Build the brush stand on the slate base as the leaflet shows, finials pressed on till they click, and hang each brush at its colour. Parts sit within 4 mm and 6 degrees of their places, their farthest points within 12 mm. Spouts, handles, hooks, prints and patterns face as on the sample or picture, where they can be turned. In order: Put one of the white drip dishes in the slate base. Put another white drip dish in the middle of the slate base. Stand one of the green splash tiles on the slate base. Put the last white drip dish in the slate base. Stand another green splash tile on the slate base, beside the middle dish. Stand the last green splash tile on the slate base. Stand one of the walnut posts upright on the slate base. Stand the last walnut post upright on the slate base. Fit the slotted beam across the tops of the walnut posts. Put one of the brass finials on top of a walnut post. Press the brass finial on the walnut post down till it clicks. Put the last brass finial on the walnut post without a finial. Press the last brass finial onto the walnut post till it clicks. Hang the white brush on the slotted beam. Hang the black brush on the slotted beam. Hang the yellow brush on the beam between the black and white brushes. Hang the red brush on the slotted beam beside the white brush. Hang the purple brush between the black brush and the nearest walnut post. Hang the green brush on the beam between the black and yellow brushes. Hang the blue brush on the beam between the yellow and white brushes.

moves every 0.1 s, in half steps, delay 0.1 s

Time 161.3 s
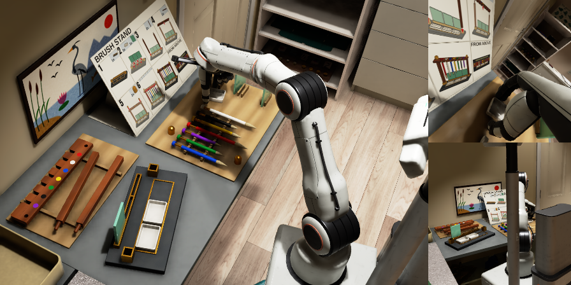C546 R516803603500600500524500597068t521523677i534610678m509613679r486558594l470555584e565704487

R503508497m500499500
hold
R502504499
Rm500501501
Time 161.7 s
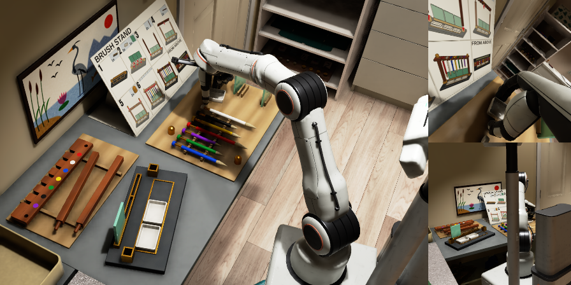C546 R516804603500600501524499597066t521523677i534610678m509610677r486558594l470555584e564704487

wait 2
Rt500505500i500496500m500496500
R503502497498500501500
Ri500496500m500495500
Rt500504500i500496500m500502500
R500498498i500496500
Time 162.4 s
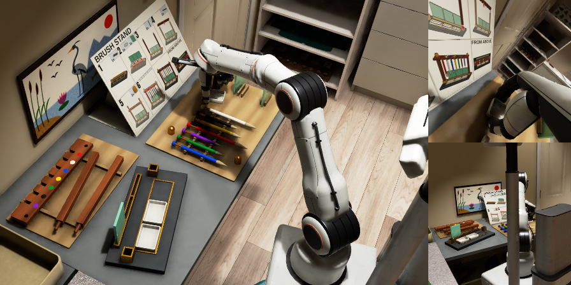C546 R516804603500600500524500597058t521527677i534606678m509606678r486558594l470555584e565704487

Rt500504500i500496500
Rt500504500i500496500
Rt500501500i500501500m500500501
Rt501511498i499496499m500495499r500500498l501500498
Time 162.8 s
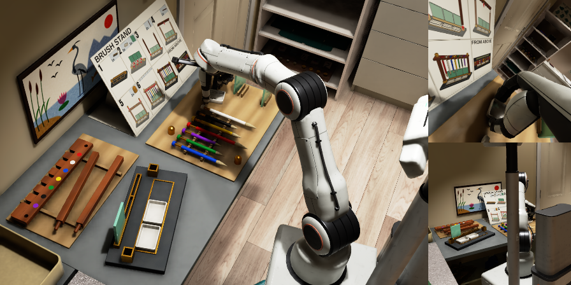C546 R516804603500600500524500597053t521530677i534603678m509607677r486558594l470555584e564704487

Rt502522495i498490498m500489498r500500496l501501496
Rt503529492i498484497m500487496r500500496
Rr500500496l501501496
R500488498t502529492i499482496m499486496r500500496l501501497
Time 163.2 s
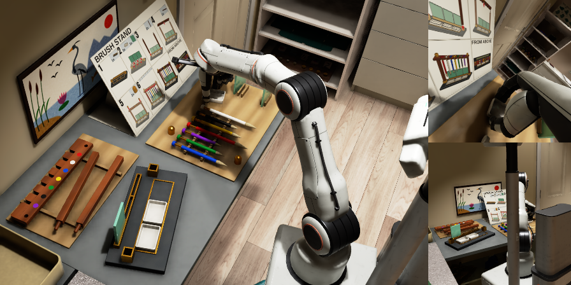C546 R516804603500600500524500597049t522534676i533603678m509604677r486558590l470556581e564705487

R500472498r500501496l501501497
R497454487500496500500r500501496l500501497
R492440467500488500500r500501496l500501497
R486444441498478500500
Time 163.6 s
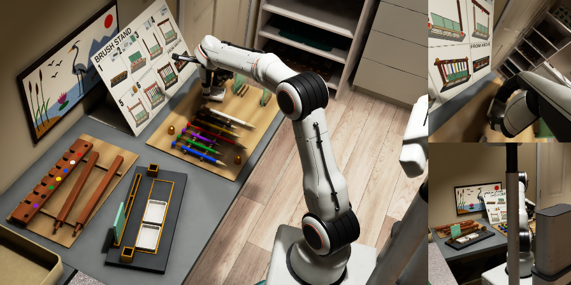C546 R516799602500600500523500597048t521534676i534602678m509604677r486558585l470558577e565703485

R479468419498468500500r499501496l500501497
R474486405498462501500
R475492401496462501500
R473490401496462501500r500502498l500501499
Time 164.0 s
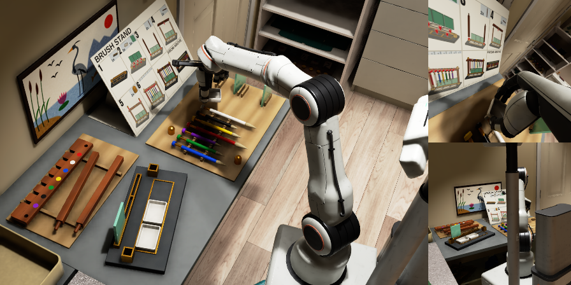C546 R511792586500600500501500600048t521534676i534602678m509604677r486559581l469559573e572695472

R472492403496460501500
R472492405494460501500
R472492403494460501500
R472490403496462501500
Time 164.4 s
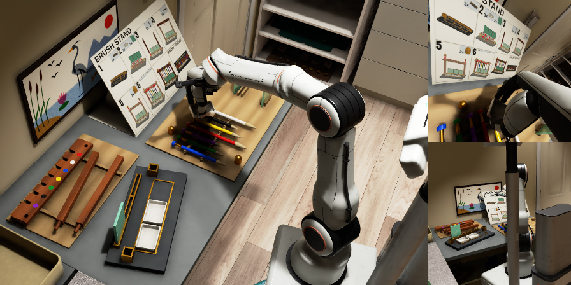C546 R505790565501600498471502596048t521534676i534602678m509604677r486561579l469560572e579691460

R472490403496462501500
R472492403493462502500
R472492403493460502500
R472492405494462501500
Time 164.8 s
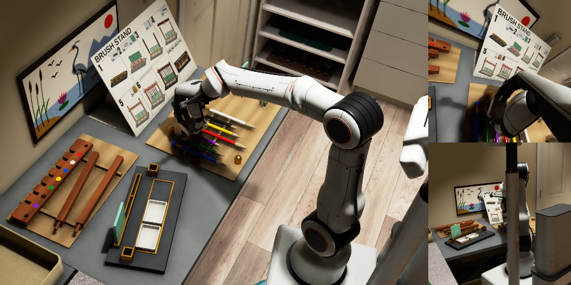C546 R499789544502600497445504583048t521534676i534602678m509604677r486561579l469560572e586688450

R471492402494462501500
R472492403494460501500
R472492403494460501500
R472490405493462502500
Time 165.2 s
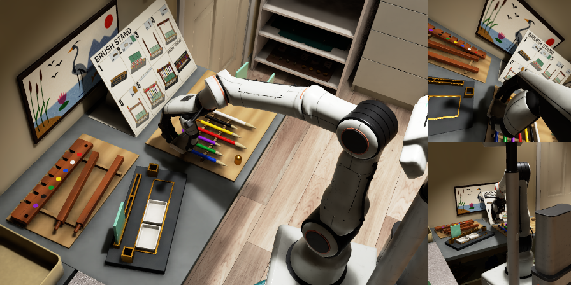C546 R493787523504600496423506563048t521534676i534602678m509604677r486561579l469560572e591688443

R471492402493462502500
R471492402494462501500
R471492402494460501500
R474504413494464501500
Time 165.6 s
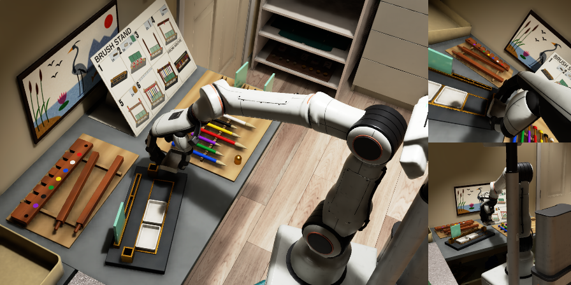C546 R486786502506600495408507538048t521534676i534602678m509604677r486561579l469560572e595688441

R476524430494470501500
R482538454494480501500
R488538481t504529492
R497526497
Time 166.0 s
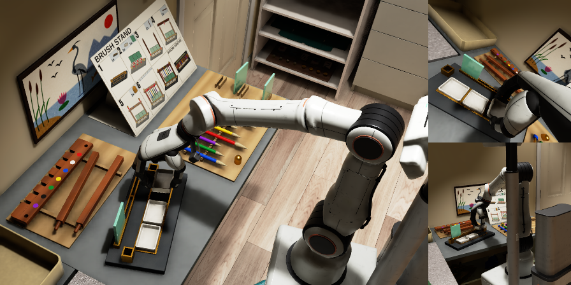C546 R481790487507600495402508517048t521534676i534602678m509604677r486561579l469560572e594688442

R500512502498500501500
hold
hold
hold
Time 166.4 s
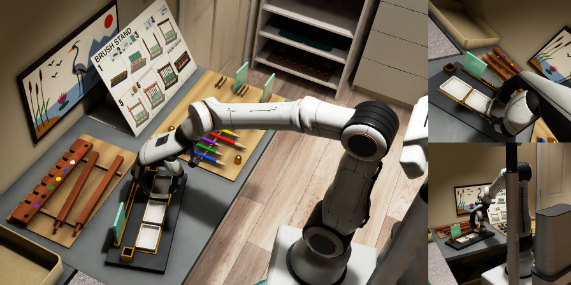C546 R480793486507600493402508516048t522534676i534602678m509603677r486561579l469560572e592688443

R502498500
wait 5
R500500502
hold
hold
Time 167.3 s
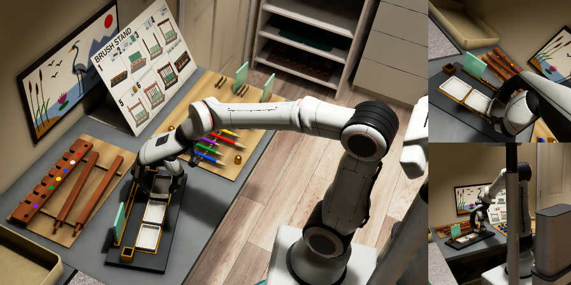C546 R480794486507600493402508516048t522534676i534602678m509603677r486561579l469560572e592688443

R502498500
hold
R502500500
R503512505500504500500
R506524510499506498500
R504524507
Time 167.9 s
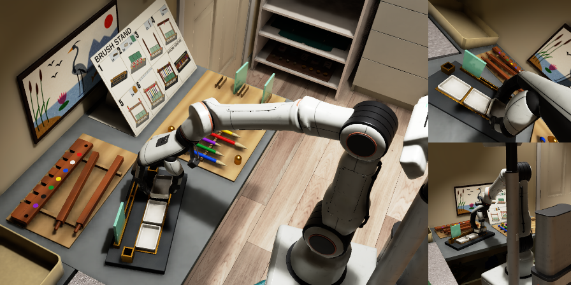C546 R481795487507599493402508518048t522534676i534602678m509603677r486561579l469560572e591688443

R501516504
R500510502
R497506503t502529492i498482496
R495502505
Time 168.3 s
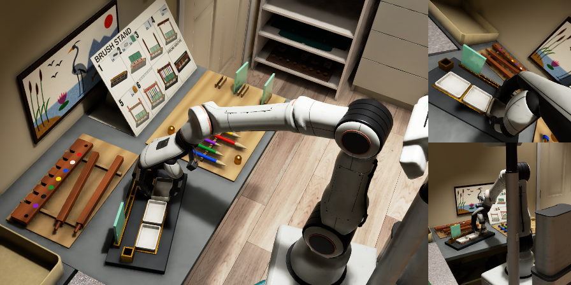C546 R481799488508599492402509518048t522534676i534602678m509603677r486561579l469560572e589688445

R494500507
R497498505502500500500
R499500504503500503500
R502502500505500505500
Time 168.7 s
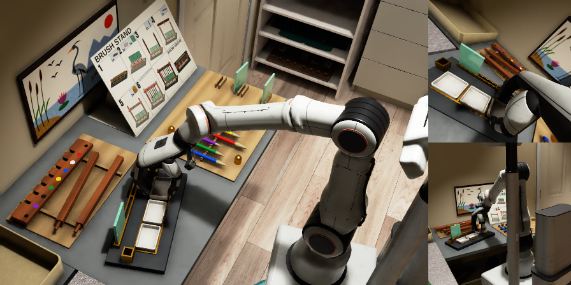C546 R479799489508599493402509518048t521534676i534602678m509603677r486561579l469560572e588688446

R504502499509500506500
R505504497508500508500
R505506497506500510500
R505504497504500507500m500488497
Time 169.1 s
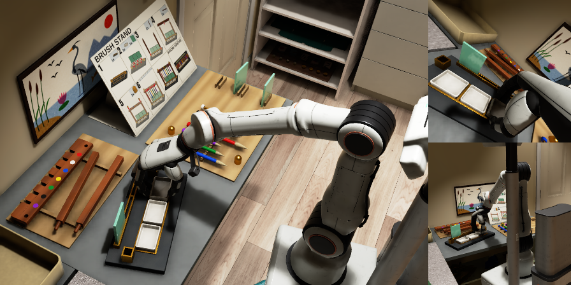C546 R480801489502600498402503519048t522534676i534602678m509603677r486561579l469560572e590688444

R507500496503500505500
hold
hold
hold
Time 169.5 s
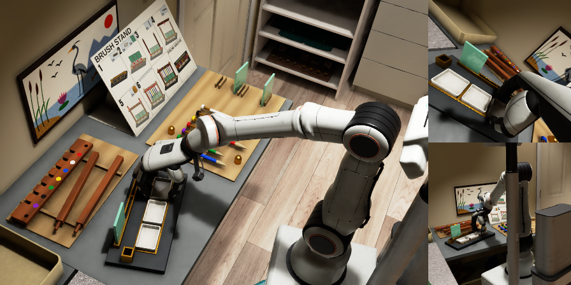C546 R480801489499600500402499519048t521534676i534602678m509604677r486561579l469560572e593688443

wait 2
Rt501515497i499491498m500493498
R502502499t499500500i500499500m500499500
Rt500499500i500501500m500501500
Rt500499500i500501500m500502500
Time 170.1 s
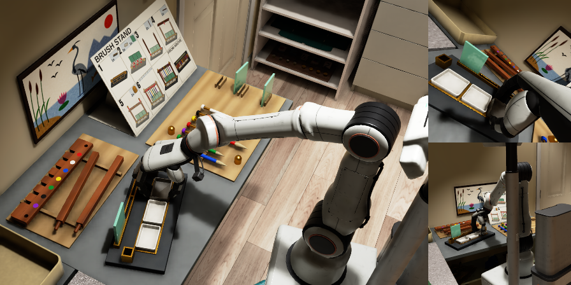C546 R480801489499600500402499519051t521532676i534603678m509605678r486561579l469560572e593688443

Rt500499500i500502500m500502500
R502496500t500498500i500502500m500502500
R502482500t500493500i500505500m500504500r500500504l501497503
R503464505r500498505l500498504
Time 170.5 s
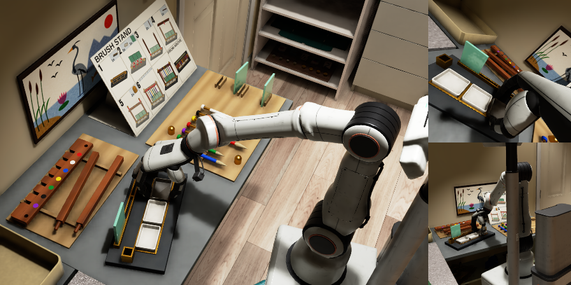C546 R480801489499600500402500519055t521530676i534606678m509608678r486561579l469560572e593688443

R511452523500502500500i500502500m500501500r500497510l501497508
R524452545500504500500i499499500l500499505
R536462571500506500500r500500505
R544474589500508500500r500500503l501500502
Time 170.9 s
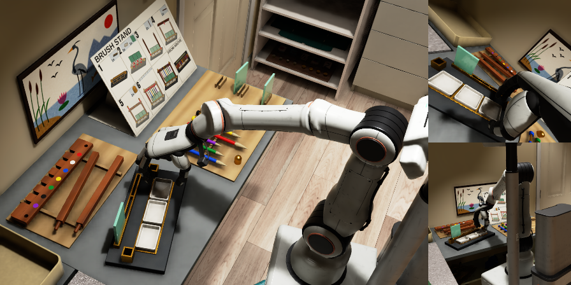C546 R484791495499600500402499521063t521525676i534609678m509609678r486558590l469556580e596688440

R548482596499508498500r500500503l501500502
R548484596500508498500l501500502
R548484596500508498500r500499502l500500502
R548482596500508498500l500500502
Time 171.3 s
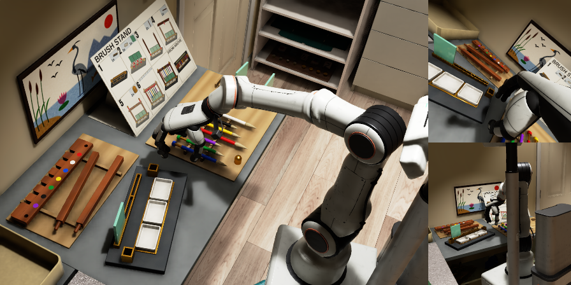C546 R494787516499600499404499526063t521525676i533608678m509609678r486558593l470556582e594688441

R546482596502508499500l500499502
R548482596502508499500l501499501
R548482596502510499500
R546484596500510498500
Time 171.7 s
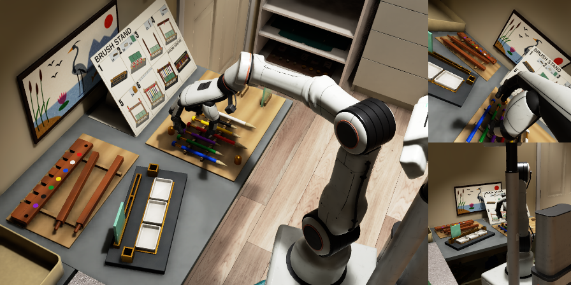C546 R505783537499600499405499532063t521525676i533608678m509609678r486557594l470555584e590688446

R548482596500508498500
R549484594502508499500
R547482594502508499500
R547482594502508499500
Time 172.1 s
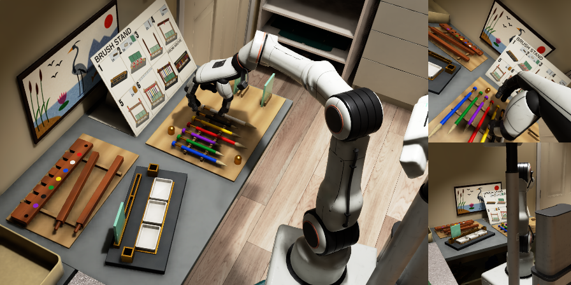C546 R516779558499600499408499538063t521525676i533608678m509609678r486557594l470555584e586689456

R549482594502508499500
R547482594502510499500
R549482594502510499500
R547482592502508500500
